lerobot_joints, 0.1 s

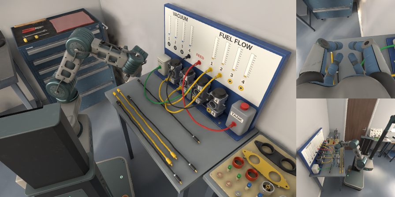R joints 11 98 30 95 -74 56 76, 328 -367 134, 62 16 -77, -37 -80 -47, 28, tips 0 -23 157, 23 0 158, 0 24 158, -23 0 157. Torso joints 549. Base. Camera -591 -283 800, 70 -14 -70, -26 -96 -7
{"j1.pos": 11.4, "j2.pos": 98.2, "j3.pos": 30.0, "j4.pos": 95.4, "j5.pos": -73.9, "j6.pos": 56.2, "j7.pos": 76.4, "grip.pos": 17, "thumb_x.pos": 0.0, "thumb_y.pos": -23.2, "thumb_z.pos": 157.5, "index_x.pos": 23.4, "index_y.pos": 0.0, "index_z.pos": 157.8, "middle_x.pos": 0.0, "middle_y.pos": 23.8, "middle_z.pos": 157.7, "ring_x.pos": -23.4, "ring_y.pos": 0.0, "ring_z.pos": 157.5, "t1.pos": 548.7, "forward.pos": 0.0, "left.pos": 0.0, "turn_left.pos": 0.0}

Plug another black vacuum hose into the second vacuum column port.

{"j1.pos": 10.2, "j2.pos": 98.9, "j3.pos": 37.6, "j4.pos": 97.3, "j5.pos": -71.1, "j6.pos": 51.2, "j7.pos": 66.5, "grip.pos": 17, "thumb_x.pos": 0.0, "thumb_y.pos": -23.1, "thumb_z.pos": 158.0, "index_x.pos": 23.4, "index_y.pos": 0.0, "index_z.pos": 157.8, "middle_x.pos": 0.0, "middle_y.pos": 23.7, "middle_z.pos": 157.8, "ring_x.pos": -23.3, "ring_y.pos": 0.0, "ring_z.pos": 157.5, "t1.pos": 548.2, "forward.pos": 0.0, "left.pos": 0.0, "turn_left.pos": 0.0}
